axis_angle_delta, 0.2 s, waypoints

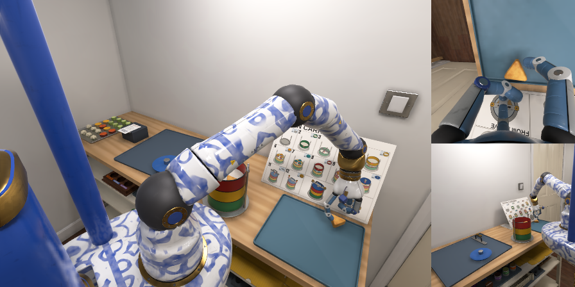R 613 -179 62, -7 -23 -97, 29 93 -24, 59, tips 0 22 108, 39 22 147, -39 23 147. Base. Camera -60 -309 648, 54 68 -50, 78 -62 0

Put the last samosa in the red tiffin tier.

position: -0.1 -0.1 -0.8; rotation: 0.01 -1.00 0.09 0.1; gripper: 5.9; thumb: 0.0 0.0 0.1; index: 0.0 0.0 0.0; middle: 0.0 0.0 0.0
base: 0.0 0.0 0.0
